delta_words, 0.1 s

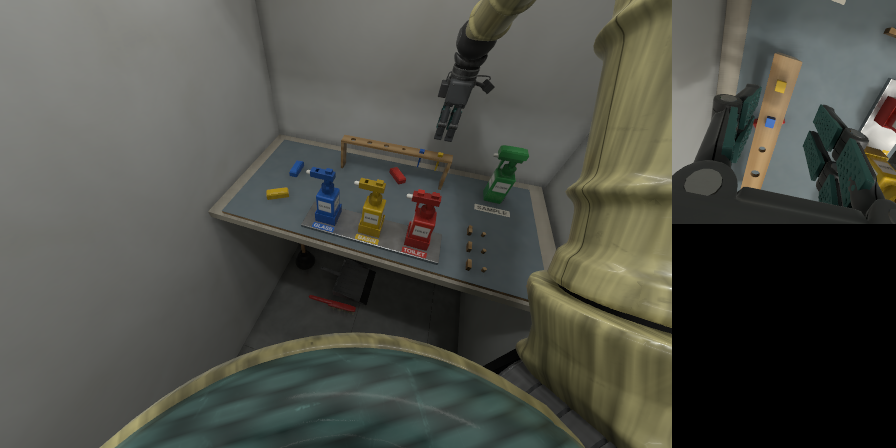R 330 412 726, 0 100 -1, -34 -1 -94, 56. Camera 644, 0 76 65, 100 0 0

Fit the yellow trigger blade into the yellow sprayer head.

R right 3 down 16 away 7 tipaway 1
